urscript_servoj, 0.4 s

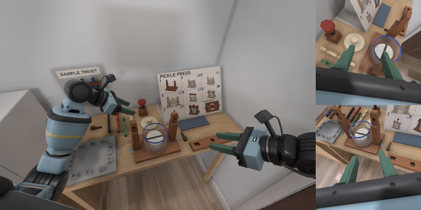R joints 79 62 -65 133 -111 43 10, 438 -117 238, 42 70 -58, 87 -50 2, 44. L joints 49 24 -1 112 56 -96 158, 543 234 224, 50 -54 -68, -74 -68 -1, 58. Torso joints 464. Base. Camera 160 19 592, 75 17 -64, 22 -98 0
servoj([1.3830, 1.0813, -1.1410, 2.3165, -1.9301, 0.7538, 0.1716]) # right
rq_move(153) # right
servoj([0.8525, 0.4149, -0.0191, 1.9525, 0.9806, -1.6745, 2.7660]) # left
rq_move(121) # left
set_torso([0.464])
set_base([0.000, 0.000, 0.0000])

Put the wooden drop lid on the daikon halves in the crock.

servoj([1.3827, 1.0819, -1.1409, 2.3161, -1.9286, 0.7523, 0.1700]) # right
servoj([0.9758, 0.3494, -0.1821, 1.5122, 0.9279, -1.5407, 2.4686]) # left
set_base([0.000, 0.000, 0.0002])
